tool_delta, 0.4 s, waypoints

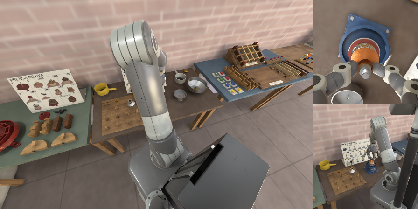R 11 628 610, -2 100 3, -56 -4 83, 20, tips 0 -24 176, 30 94 176, 0 20 178, -30 94 176. Base. Camera 792, 0 80 59, 100 0 0

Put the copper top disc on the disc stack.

R500500502500499500508t500496500i500500500m500504500r500500500 B499500500
